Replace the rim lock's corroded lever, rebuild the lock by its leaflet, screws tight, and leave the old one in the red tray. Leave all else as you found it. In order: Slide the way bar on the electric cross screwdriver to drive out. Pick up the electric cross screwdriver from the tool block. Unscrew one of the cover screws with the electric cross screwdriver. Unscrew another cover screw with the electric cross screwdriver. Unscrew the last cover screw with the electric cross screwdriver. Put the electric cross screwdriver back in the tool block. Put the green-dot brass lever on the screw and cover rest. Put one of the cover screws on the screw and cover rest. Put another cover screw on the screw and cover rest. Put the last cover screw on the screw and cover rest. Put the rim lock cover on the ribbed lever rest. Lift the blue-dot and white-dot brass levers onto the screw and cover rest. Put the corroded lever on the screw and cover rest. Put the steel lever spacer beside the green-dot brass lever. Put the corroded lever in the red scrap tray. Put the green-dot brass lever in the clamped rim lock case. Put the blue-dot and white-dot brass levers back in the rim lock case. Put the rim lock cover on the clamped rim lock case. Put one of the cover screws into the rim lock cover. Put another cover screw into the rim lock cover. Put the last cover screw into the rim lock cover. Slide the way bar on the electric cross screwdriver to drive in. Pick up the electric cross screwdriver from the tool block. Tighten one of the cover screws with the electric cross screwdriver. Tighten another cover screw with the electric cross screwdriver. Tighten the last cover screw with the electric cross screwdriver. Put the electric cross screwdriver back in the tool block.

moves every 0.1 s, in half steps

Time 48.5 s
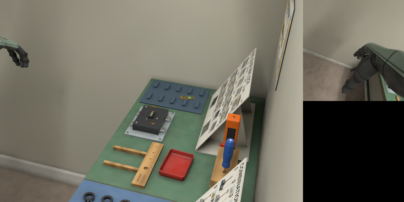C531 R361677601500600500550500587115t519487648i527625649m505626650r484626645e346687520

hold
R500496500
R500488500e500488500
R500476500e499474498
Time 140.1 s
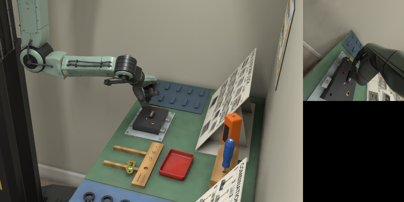C531 R502706590529595494528497596000t523545628i525567631m508553580r487550571e398654584

R493492551500486500500t500493500i498509500m500499510r500497509
R494502544501488502500m499500507r500499507
R495514525501492502500m499501504
R498514510
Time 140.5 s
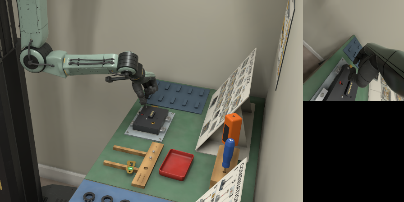C531 R501706597529596496522497598005t522539628i524574631m508552589r487548580e398654583

hold
hold
R500516500
R500532500
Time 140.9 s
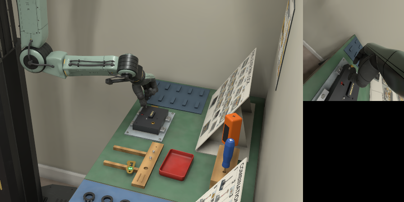C531 R501710598529596497521497598005t522539628i524575631m508552589r487548580e398654583

R500530500
R501520497
R499510498
hold
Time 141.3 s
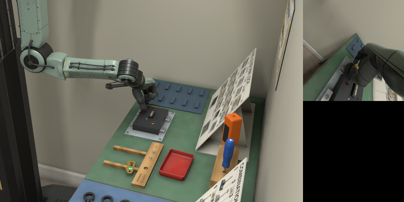C531 R501713597529596497521497598005t522539628i524575631m508552589r487548580e398654583

hold
Rt500502501i500498500
Rt500506501i501495500
Rt500505500i501495500
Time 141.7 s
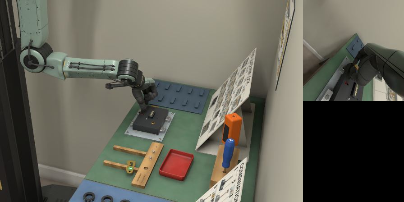C531 R501713597529596497521497598000t522542629i524572631m508552589r487548580e398654583

Rt500504500i501495500
Rt500503500i501495500
Rt500498500i500495500
Ri500495499
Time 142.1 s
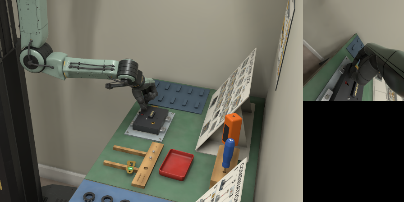C531 R501713597529596497521497598000t522543629i525566631m508552589r487548580e398654583

Rt500501499i500499499r500500499
Rt500505498i500497498m500500497r500501497
Rt501506497i501496497m501500496r500500496
R500500500t501507497i501495497r500500496
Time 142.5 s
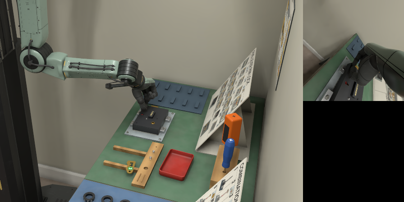C531 R501713597529596497521497598000t522544629i525566631m508552587r487549577e398654583

Ri501494497m500500496r500500497
Rm500500496r500500497
Rm500500496r500500497
Rm500500496r500501497
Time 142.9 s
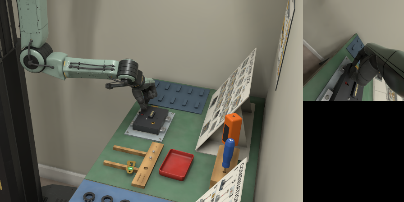C531 R501713597529596497521497598000t522544629i525566631m508552582r487548573e398654583

Rm500500496r500501497
hold
R500498500m500501497r500501497
hold
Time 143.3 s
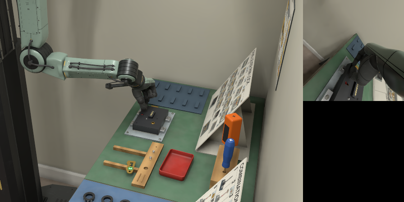C531 R501713597529596497521497598000t522544629i525566631m508553577r487550569e398654583

R500496500
Rm500501499r500502499
R500494500
R500486500
R501478497
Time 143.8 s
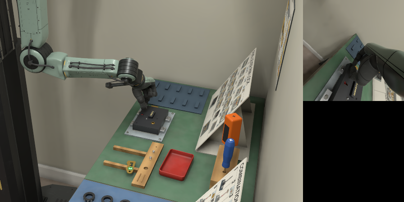C531 R501712597529596497521497598000t523544629i525566631m508554575r487552567e398654583

R502474483500506500500
R506472463500512500500
R510484434500518500500
R517498408500526500500
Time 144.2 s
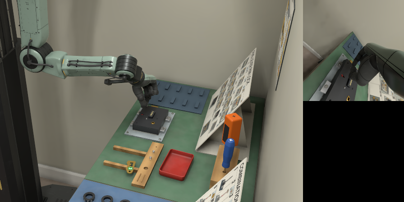C531 R502707589529596495529496596000t523544629i525566631m508554575r487552567e398654584

R520502397498528501500
R519504395498528501500
R518504396498530501500
R518504398498530501500
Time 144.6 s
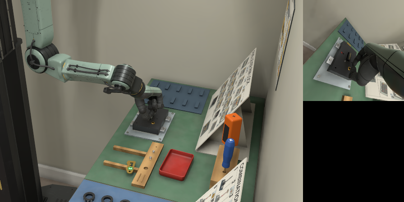C531 R506707566527596489549496587000t523544629i525566631m508554575r487552567e404654583

R518504398498530501500
R518506398497528499500
R516520415497522499500
R512534437496514502500
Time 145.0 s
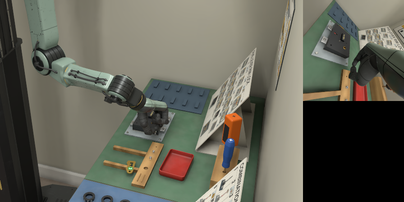C531 R510710545524596484565496576000t523544629i525566631m508554575r487552567e411654578

R507540462
R502536483
R500520496
hold
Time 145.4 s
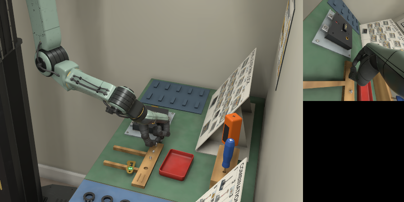C531 R511717539523596483567497574000t523544629i525566631m508554575r487552567e413654576

hold
R500500500
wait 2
R500502500
R502506499
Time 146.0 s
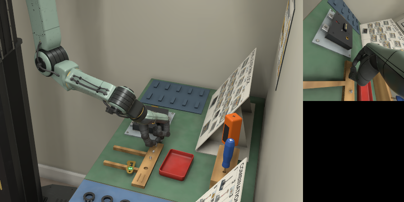C531 R511717539523596482567497574000t523544629i525566631m508554575r487552567e413654576

hold
R501502502
hold
R498502501
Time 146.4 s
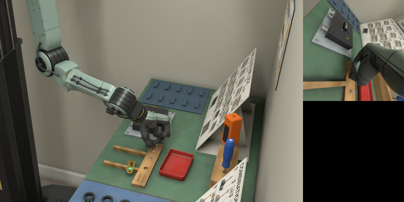C531 R511717539523596482567497574000t523544629i525566631m508554575r487552567e413654576

hold
hold
R502500499
R502502499
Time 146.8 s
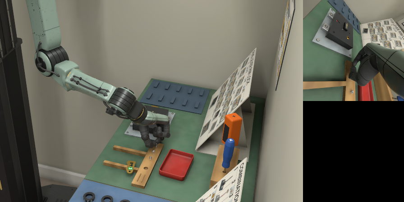C531 R511718539523596482567497574000t523544629i525566631m508554575r487552567e413654576

hold
hold
hold
R500504500
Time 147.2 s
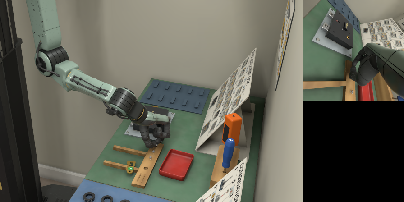C531 R511718539523596482567497574000t523544629i525566631m508554575r487552567e414654576

R500506500t500505498i501495497
R500504500t500502499i500498499
Rt500499500i500501500
hold
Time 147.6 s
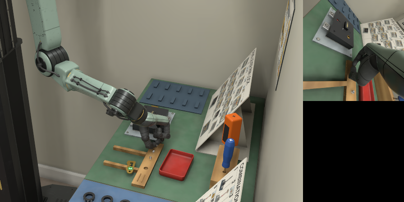C531 R511719539523596482567497574000t523544629i525566631m508554575r487552567e414654576

Rt500498500i500502500
Rt500497500i499505500m500499505r500498504
Rt500495500i499507500m500499507r500499506
Rm500500507r500499506
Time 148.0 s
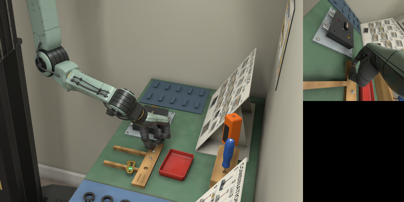C531 R511719539523596482567497574003t522540629i524571631m508553580r487551571e414654576

Rt500499500m500500507r500499506
Rm500499506r500498505
Ri500500499m500499505r500498505
hold
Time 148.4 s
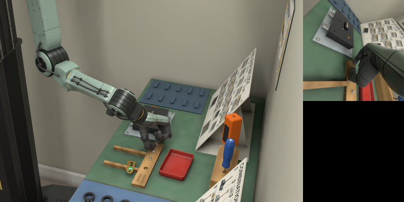C531 R511719539523596482567497574005t522539629i524574631m508552588r487549578e414654576

hold
hold
R500490500
R498478501
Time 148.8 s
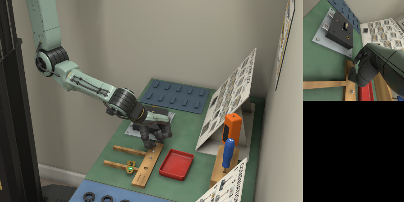C531 R511717539523596482567497574005t522539629i524574630m508552589r487548580e414654576

R498458505501498502500
R498446517504494503500t500498499i500502500
R497458547506486508500t500494500i500505500
R495478577507478514500t500491501i499508500
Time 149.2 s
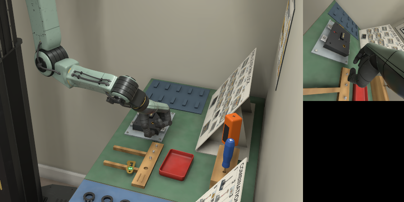C531 R510709544522597486563498577008t522537629i524576630m508552589r487548580e413654576

R495490589508474516500t500490501i499510500
R494494591511472517500t500490501i499510500
R494496591511472517500i499506500
R494496591511472517500t499497499i499503500
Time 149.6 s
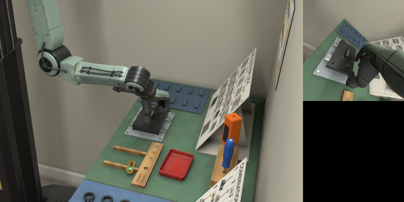C531 R508707564512599495547499589026t522525630i522588630m508552589r487548580e416654577

R495500589511472517500t500499499
R495506582510474515500
R498518556507484510500
R501528527505494504500
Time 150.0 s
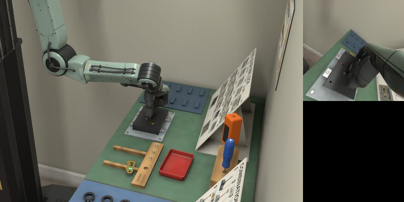C531 R507710582501600501530498595027t522524629i522589630m508552589r487548580e420653577

R500520509
hold
R499500498502498499500
hold
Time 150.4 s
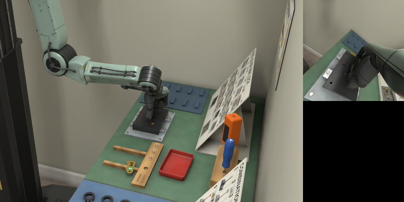C531 R507711582501600503529497596027t522524629i522589630m508552589r487548580e421653577

hold
R500508500
R500516500498502501500
R500518500
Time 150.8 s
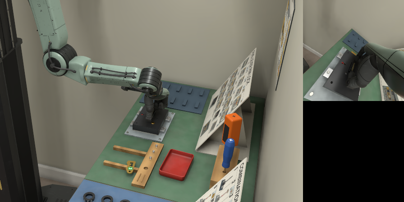C531 R507713582500600502530498595027t522524629i522589630m508552589r487548580e421653577

R500514500
hold
hold
R498500501t499500500
R496496502502500499500
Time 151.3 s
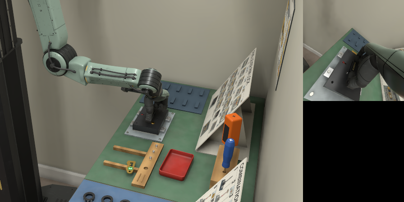C531 R507714582501600502530498595028t522524629i522589630m508552589r487548580e421653577

R493494504
R490496503
hold
hold
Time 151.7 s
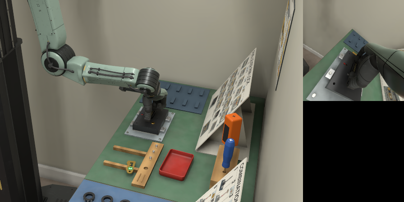C531 R505714582501600503530497595028t521524629i522589630m508552589r487548580e419653577

Rt501502500i500498500
Rt502505500i501495500
Rt501500500
Ri501495500
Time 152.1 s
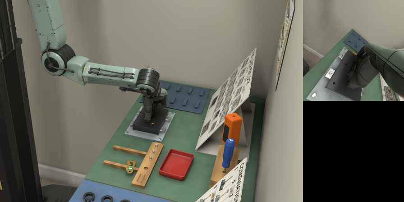C531 R505714582501600503530497595024t521525629i523585630m508552589r487548580e419653577

Rt501501499i500498499
Rt501507499i500495498m500500498r500501498
Rt501511498i501492497m500500496r500500496
Rt501509498i501493498
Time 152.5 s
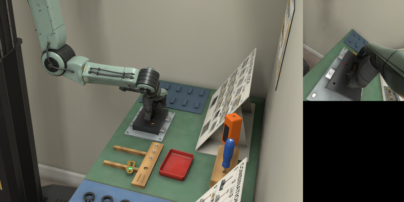C531 R505714582501600503530497595023t522526629i523584630m508552587r487549578e419653577

Rt501507498i501494498m500500496r500500496
Rt501506498i501495498m500500496r500500497
Rt501507498i501494498m500500496r500500497
Rt500508497i501492497m500500496r500501497
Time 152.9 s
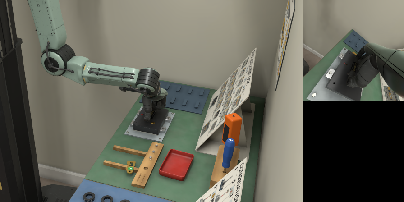C531 R505714582501600503530497595022t522527629i523584630m508552582r487548573e419653577

Rt500509497i501491497m500500496r500501497
Rt501511496i502489496m500500496r500501497
Rm500501497r500501497
hold
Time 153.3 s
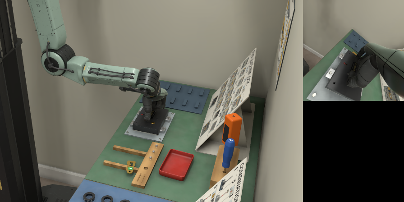C531 R505714582501600503530497595022t522527629i523584630m508553577r487550569e419653577

Rm500501499r500501498
hold
hold
R499496503
R499490503
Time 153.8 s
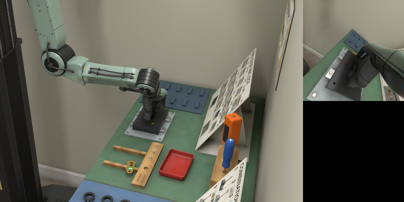C531 R505713582501600503530497595023t522527629i523584630m508554576r487551567e419653577

R500484500
R500480500
R502474504
R504470512
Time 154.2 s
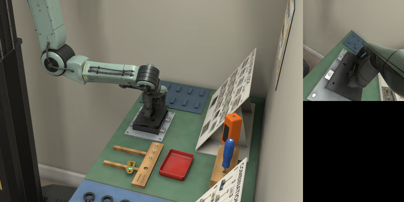C531 R505710582501600503530497595023t523527629i523584630m508554576r487551567e419653577

R513478534
R522492559t500509497i501491497r500501500
R527496574t500508497i501492497
R529496577t499509497i501491497
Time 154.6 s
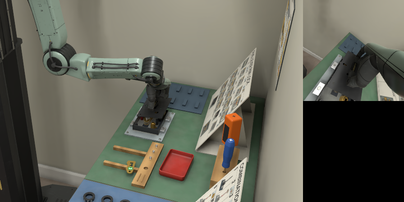C531 R510707594501600502530498595023t523527629i523584631m508554576r487552567e421653579

R530498579t499510496i501490496
R530498579t500511496i502489496
R530498579t501513495i502487495
R530498579
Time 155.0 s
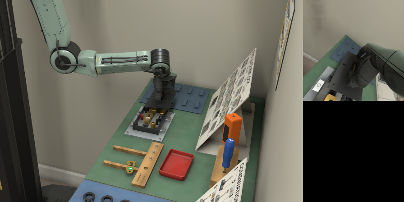C531 R515707609501600502530498595023t522527629i523584631m508554576r487552567e426652581

R528502580
R529506577
R527510572
R524512567
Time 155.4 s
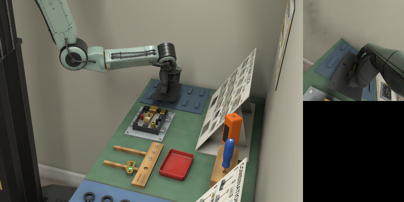C531 R522709628500600502530498595023t522527629i523584631m508554576r487552567e433651585

R521514561
R520516555
R515522537
R507528517
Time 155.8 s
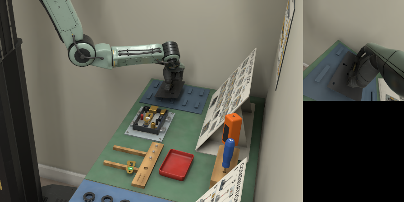C531 R527714640500600502530498595023t522527629i523584631m508554576r487552567e439649589

R502524504
R500518500t500510497i501490497
R500510500t500503499i500496499
Rt500499500i500500499
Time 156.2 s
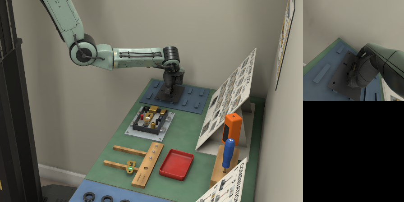C531 R527718640501600503530497595023t522527629i522584631m508554576r487552567e440648589

Ri500501499
R497502499t500498500
Ri500502500
Rt500497500i500504500m500499503r500499502
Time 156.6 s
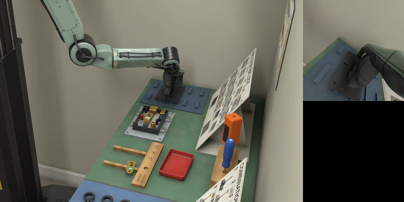C531 R527718640501600503530497595025t522525629i522585630m508554576r487552567e439648589

Ri500504500
Rm500499506r500498506
Rm500500507r500498507
Rm500500507r500498507
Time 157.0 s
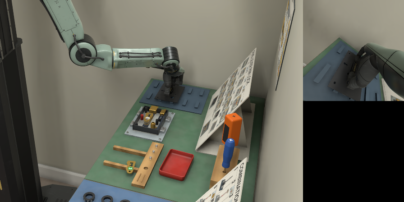C531 R527718640501600503530497595028t522523629i522589630m508552583r487549573e439648589

Rm500500506r500499505
Rr500500504
Rm499500503
hold
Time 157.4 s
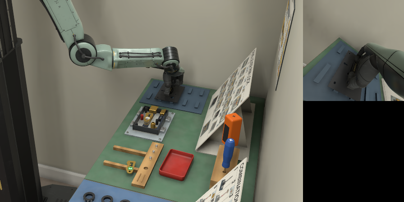C531 R527718640501600503530497595029t522523629i522589630m508552589r487549579e439648589

R500498500m500500501
R500492500
R500484500
R500470500
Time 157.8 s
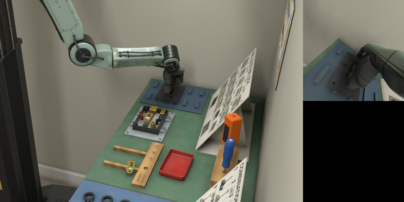C531 R527715640501600503530497595029t522523629i522589630m508552590r487549580e439649589

R500460500
R500462500
R500468500
R503482501
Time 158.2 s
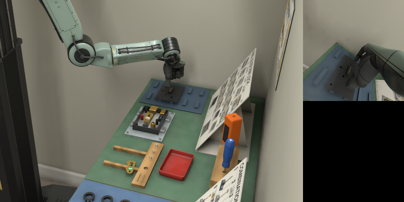C531 R527708640501600503530497595029t522523629i522589630m508552590r487549580e438649589

hold
R500500500
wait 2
Rt501498504i499503506
Rt500489514i497514516
